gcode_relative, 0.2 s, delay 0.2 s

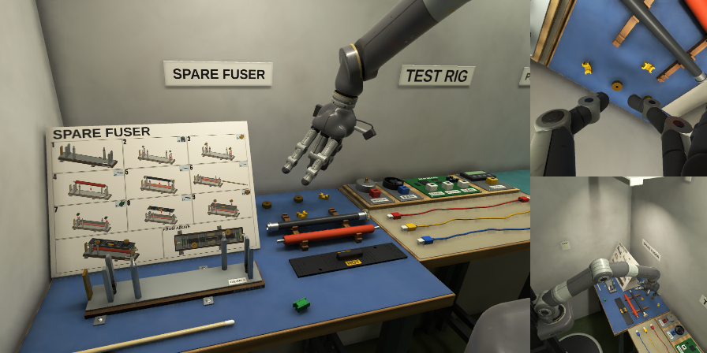R 770 4 134, 19 15 -97, -61 79 1, 26, tips 0 -26 176, 30 125 157, 0 23 178, -30 123 159. Camera 30 351 440, 89 -23 -39, -24 -97 3

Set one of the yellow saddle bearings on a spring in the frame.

G91 G1 X14.0 Y-14.2 Z-22.2 A0.3 B-0.9 C2.2 S26.3
